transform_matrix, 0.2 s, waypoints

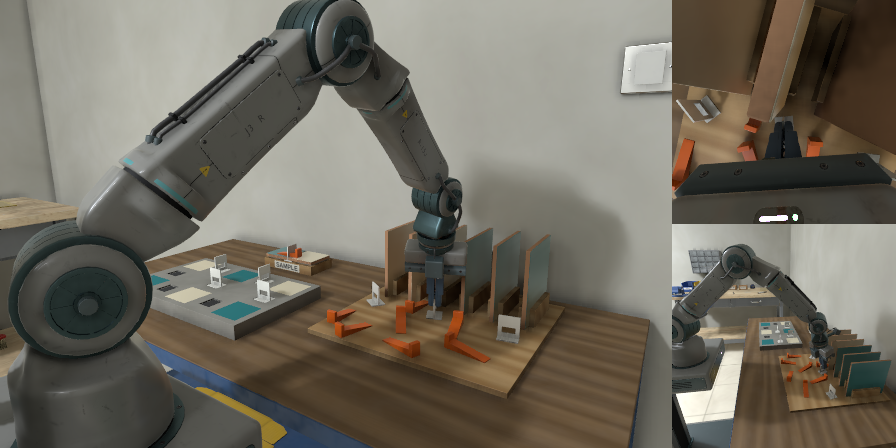R 662 -103 866, 24 10 -97, 36 -93 -1, 2. Base. Camera -132 -457 1202, 78 59 -21, 60 -80 -2
matrix: 0.903 0.355 0.243 0.662 0.341 -0.935 0.099 -0.103 0.262 -0.006 -0.965 0.866; gripper: 0.002
base: 0.000 0.000 0.000

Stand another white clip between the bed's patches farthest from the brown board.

matrix: 0.903 0.355 0.243 0.662 0.341 -0.935 0.099 -0.103 0.262 -0.007 -0.965 0.871; gripper: 0.000
